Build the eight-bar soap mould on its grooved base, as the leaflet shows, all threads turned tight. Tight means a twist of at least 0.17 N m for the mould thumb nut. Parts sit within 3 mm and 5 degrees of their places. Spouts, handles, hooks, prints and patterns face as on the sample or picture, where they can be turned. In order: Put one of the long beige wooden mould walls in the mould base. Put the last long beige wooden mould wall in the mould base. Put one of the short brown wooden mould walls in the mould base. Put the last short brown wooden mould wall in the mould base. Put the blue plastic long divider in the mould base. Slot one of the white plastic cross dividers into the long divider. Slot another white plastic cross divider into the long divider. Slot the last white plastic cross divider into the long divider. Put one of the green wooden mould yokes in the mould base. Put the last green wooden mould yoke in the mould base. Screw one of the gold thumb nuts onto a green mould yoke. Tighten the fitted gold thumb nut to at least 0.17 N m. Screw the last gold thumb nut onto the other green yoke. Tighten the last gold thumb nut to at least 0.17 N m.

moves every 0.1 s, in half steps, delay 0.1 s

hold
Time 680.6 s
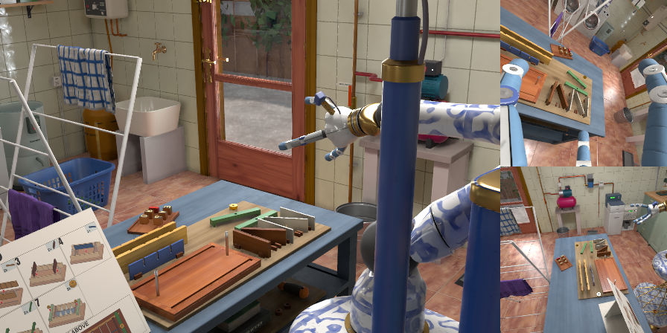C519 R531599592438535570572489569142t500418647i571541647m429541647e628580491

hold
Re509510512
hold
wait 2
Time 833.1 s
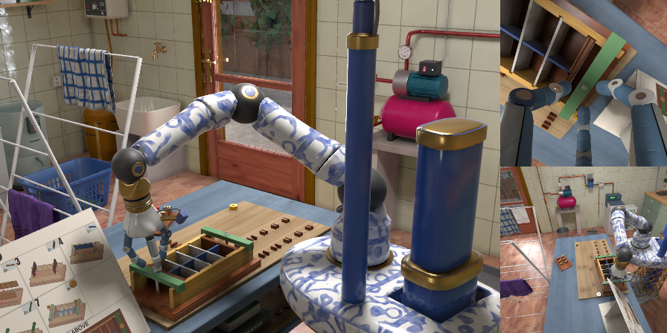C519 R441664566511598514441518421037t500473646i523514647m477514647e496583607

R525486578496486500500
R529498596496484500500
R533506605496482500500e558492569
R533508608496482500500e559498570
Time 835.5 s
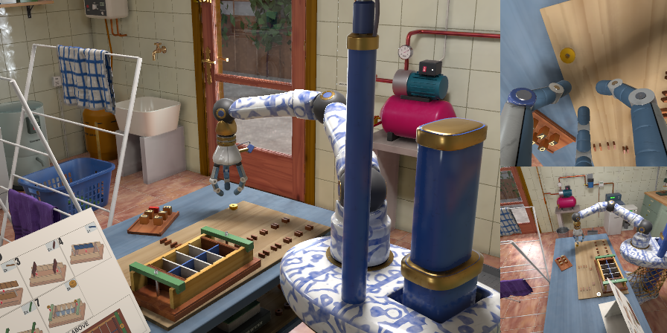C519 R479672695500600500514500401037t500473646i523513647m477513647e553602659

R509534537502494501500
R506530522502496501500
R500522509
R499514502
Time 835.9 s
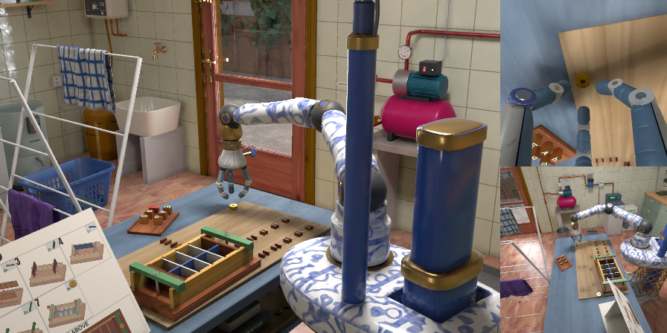C519 R482679704498600500520500402037t500473646i523513647m477513647e551608661

hold
hold
hold
R501506498
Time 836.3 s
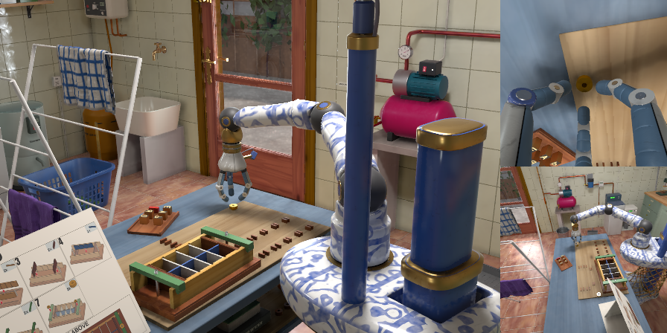C519 R481681704498600500520501402037t500473646i523513647m477513647e551608661

R501512498
R500522500501502498500
R500526500
R500528500
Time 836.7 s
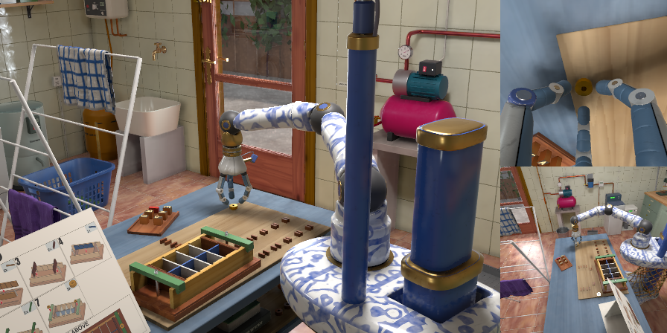C519 R481684704499600501519501402037t500473646i523513647m477513647e551609662

R500524500t500503500i498499500m502498500
R500518500t500505500i496498500m504497500
R501512498
R501506498t500505500i496498500m504498500
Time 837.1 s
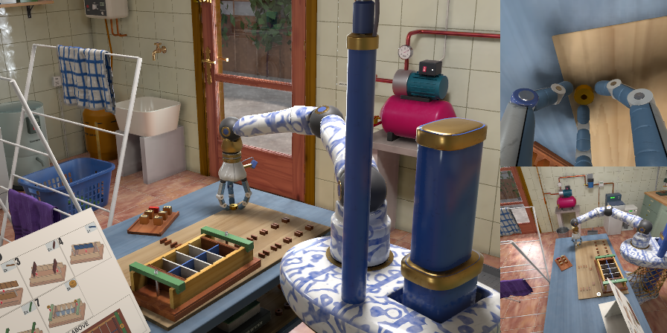C519 R481689704499600501519501402032t500477646i521512647m479512647e551612662

Rt500504500i496497500m504498500
Rt500501499i498499499m502499499
Rt500505498i492495497m508496497
Rt500509496i488493494m512493494
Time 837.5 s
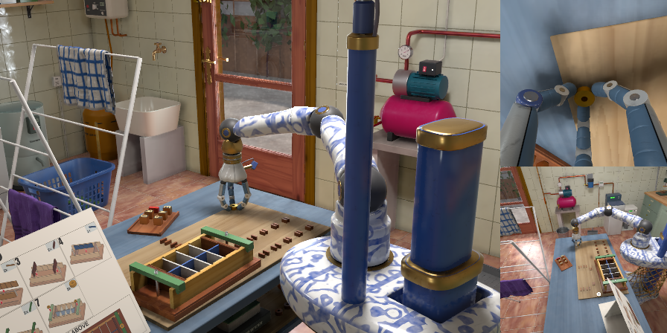C519 R482689704499600501519501402024t500480646i518510646m482510646e551612662

Rt500506498i493496497m507496497
R500498500t500507498i491495496m509495496
R500494500t500508497i490494495m511494495
R500486500i489494495e502500501
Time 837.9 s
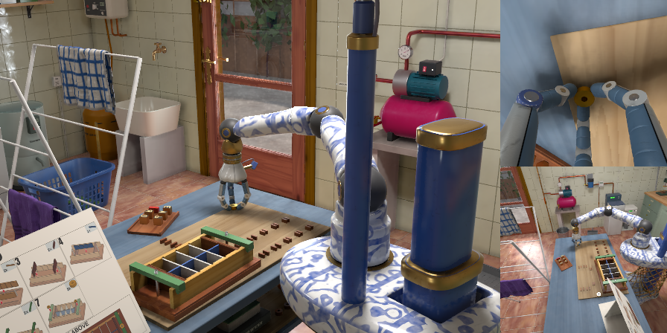C519 R482689704499600501519501402021t500482646i517509646m484509646e551612662

R500476500
R500472500
R500474500t500509496i488494494m511494494
R500482500m512494494
